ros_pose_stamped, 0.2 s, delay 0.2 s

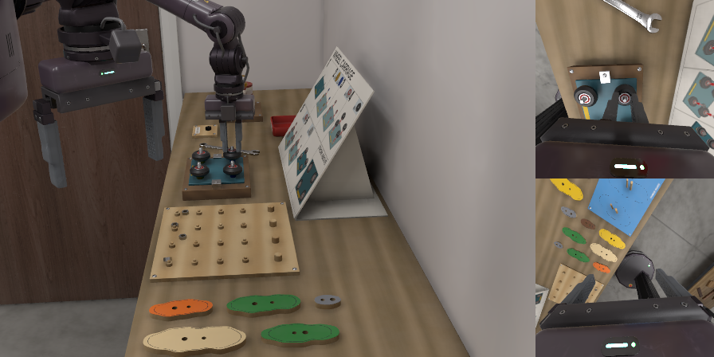R 373 -260 312, 0 0 -100, -74 -68 0, 110. L 433 469 61, 0 0 -100, 100 -1 0, 21. Base. Camera 589 -914 571, -5 92 -39, 100 4 -2
right_pose: {position: {x: 0.3735, y: -0.2603, z: 0.3124}, orientation: {x: 0.916, y: -0.402, z: 0.000, w: 0.003}}
right_gripper: {position: 0.1100}
left_pose: {position: {x: 0.4325, y: 0.4693, z: 0.0605}, orientation: {x: 0.712, y: 0.702, z: 0.000, w: 0.000}}
left_gripper: {position: 0.0207}
base: {forward: 0.0000, left: 0.0000, turn_left: 0.000}

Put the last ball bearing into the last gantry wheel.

right_pose: {position: {x: 0.3734, y: -0.2604, z: 0.3124}, orientation: {x: 0.916, y: -0.402, z: 0.000, w: 0.002}}
left_pose: {position: {x: 0.4326, y: 0.4692, z: 0.0604}, orientation: {x: 0.712, y: 0.702, z: -0.001, w: 0.000}}
left_gripper: {position: 0.0357}
base: {forward: -0.0002, left: 0.0001, turn_left: 0.000}
